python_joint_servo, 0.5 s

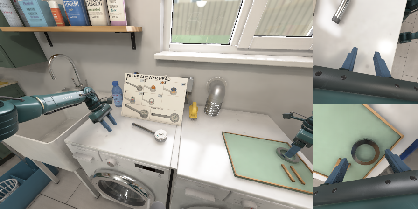R joints 80 71 -91 55 93 -80 -50, 445 -618 57, -1 0 -100, 55 -84 -1, 89. L joints 91 35 -113 52 -47 75 -97, 575 253 67, -11 -43 -89, -97 23 1, 40. Torso joints 415. Base. Camera 118 1 513, 84 1 -55, 1 -100 0
right.servo_j([1.390, 1.235, -1.580, 0.951, 1.627, -1.400, -0.865])
right.gripper.move(0.089)
left.servo_j([1.587, 0.616, -1.977, 0.899, -0.823, 1.309, -1.701])
left.gripper.move(0.040)
torso.move(0.415)
base.move(0.000, 0.000, 0.000)

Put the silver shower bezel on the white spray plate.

right.servo_j([1.355, 1.228, -1.582, 0.948, 1.630, -1.362, -0.863])
left.servo_j([1.587, 0.615, -1.977, 0.898, -0.823, 1.309, -1.701])
